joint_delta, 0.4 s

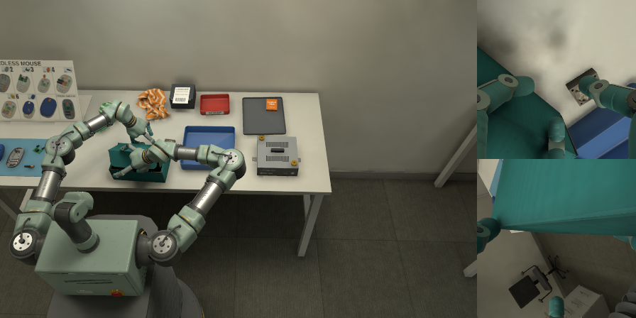R joints 100 39 -99 120 -99 39 41, 464 22 144, 17 76 -63, -80 -26 -54, 115, tips 0 -67 146, 56 32 147, -57 33 147. L joints 97 5 -102 50 -93 80 10, 662 -26 70, 13 -30 -94, 98 -13 18, 49, tips 0 33 147, 28 -17 147, -28 -16 147. Torso joints 247. Base. Camera -455 -471 1413, 60 2 -80, 2 -100 -1

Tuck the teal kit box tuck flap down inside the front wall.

R539423485392596620410498t500503500i501495500m500500500 L501502500509498497512502t500500500i499496500m498497500 B500500500
